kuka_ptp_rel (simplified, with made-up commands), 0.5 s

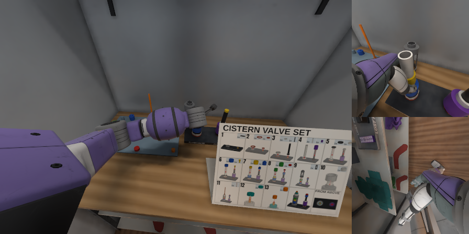R joints -22 30 -9 104 -101 43 -116, 140 -107 677, 11 99 -13, 17 -14 -97, 96, tips 15 -12 123, 21 106 124, 4 106 125, -13 107 122. L joints 73 41 -55 100 13 -88 124, 623 233 922, 51 -21 -83, -38 -93 0, 24, tips 15 -25 125, 24 -61 126, 6 -67 125, -10 -40 66. Torso joints 440. Base. Head 35 37. Camera 154 50 1337, 65 45 -61, 57 -82 0

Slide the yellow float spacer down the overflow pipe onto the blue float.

L: PTP_REL {A1 0.13, A2 0.08, A3 -0.17, A4 -0.04, A5 0.15, A6 0.11, A7 -0.62}
L: GRIP(31.0)
L: SET_thumb({thumb_x -0.4, thumb_y 7.9, thumb_z 0.3})
L: SET_index({index_x 1.3, index_y -3.6, index_z 0.3})
L: SET_middle({middle_x 0.0, middle_y -4.3, middle_z 0.0})
L: SET_ring({ring_x 0.0, ring_y 0.0, ring_z 1.3})
